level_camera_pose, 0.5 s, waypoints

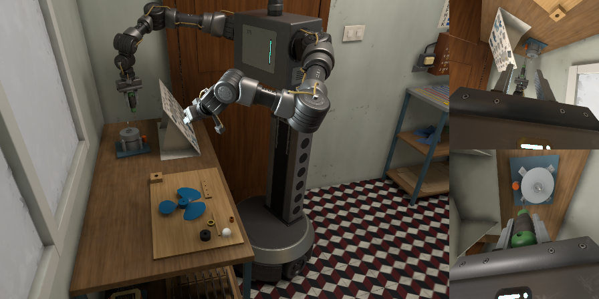R -459 616 1465, 0 100 0, -86 0 -51, 33. L -125 515 1069, -45 62 64, -82 0 -57, 40. Base. Camera 842, -1 52 86, 100 2 0
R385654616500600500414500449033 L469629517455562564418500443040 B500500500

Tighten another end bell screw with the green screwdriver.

R386655616500600500423500564020 L468629517455562565418500443040
